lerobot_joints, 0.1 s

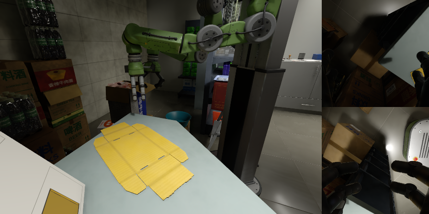R joints -15 -20 56 77 128 135 -35, 458 -104 78, 11 1 -99, -99 1 -11, 45, tips 18 -31 130, 18 30 131, -18 30 131, -18 -31 131. L joints -20 5 62 33 136 125 65, 542 29 91, 0 0 -100, 0 100 0, 126, tips 18 74 147, 18 -74 147, -18 -74 147, -18 74 147. Torso joints 754. Base. Camera 580 730 304, -19 -90 -38, -98 22 -2
{"right_j1.pos": -15.4, "right_j2.pos": -20.4, "right_j3.pos": 55.6, "right_j4.pos": 77.1, "right_j5.pos": 128.3, "right_j6.pos": 134.7, "right_j7.pos": -34.9, "right_grip.pos": 36, "right_thumb_x.pos": 18.4, "right_thumb_y.pos": -30.9, "right_thumb_z.pos": 130.4, "right_index_x.pos": 18.4, "right_index_y.pos": 30.3, "right_index_z.pos": 130.6, "right_middle_x.pos": -18.4, "right_middle_y.pos": 30.3, "right_middle_z.pos": 130.6, "right_ring_x.pos": -18.4, "right_ring_y.pos": -30.5, "right_ring_z.pos": 130.6, "left_j1.pos": -19.5, "left_j2.pos": 5.3, "left_j3.pos": 62.4, "left_j4.pos": 32.7, "left_j5.pos": 136.1, "left_j6.pos": 125.2, "left_j7.pos": 65.5, "left_grip.pos": 100, "left_thumb_x.pos": 18.4, "left_thumb_y.pos": 74.0, "left_thumb_z.pos": 146.6, "left_index_x.pos": 18.4, "left_index_y.pos": -74.1, "left_index_z.pos": 146.5, "left_middle_x.pos": -18.4, "left_middle_y.pos": -74.1, "left_middle_z.pos": 146.5, "left_ring_x.pos": -18.4, "left_ring_y.pos": 74.1, "left_ring_z.pos": 146.5, "t1.pos": 753.7, "forward.pos": 0.0, "left.pos": 0.0, "turn_left.pos": 0.0}

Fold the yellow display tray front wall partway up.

{"right_j1.pos": -15.6, "right_j2.pos": -20.5, "right_j3.pos": 55.7, "right_j4.pos": 77.2, "right_j5.pos": 128.1, "right_j6.pos": 134.8, "right_j7.pos": -34.9, "right_grip.pos": 36, "right_thumb_x.pos": 18.4, "right_thumb_y.pos": -31.0, "right_thumb_z.pos": 131.2, "right_index_x.pos": 18.4, "right_index_y.pos": 30.6, "right_index_z.pos": 130.9, "right_middle_x.pos": -18.4, "right_middle_y.pos": 30.6, "right_middle_z.pos": 130.9, "right_ring_x.pos": -18.4, "right_ring_y.pos": -30.8, "right_ring_z.pos": 130.9, "left_j1.pos": -19.5, "left_j2.pos": 5.0, "left_j3.pos": 62.7, "left_j4.pos": 32.9, "left_j5.pos": 136.1, "left_j6.pos": 125.3, "left_j7.pos": 65.4, "left_grip.pos": 100, "left_thumb_x.pos": 18.4, "left_thumb_y.pos": 74.0, "left_thumb_z.pos": 146.6, "left_index_x.pos": 18.4, "left_index_y.pos": -74.1, "left_index_z.pos": 146.5, "left_middle_x.pos": -18.4, "left_middle_y.pos": -74.1, "left_middle_z.pos": 146.5, "left_ring_x.pos": -18.4, "left_ring_y.pos": 74.1, "left_ring_z.pos": 146.5, "t1.pos": 753.6, "forward.pos": 20.9, "left.pos": 22.7, "turn_left.pos": 5.6}
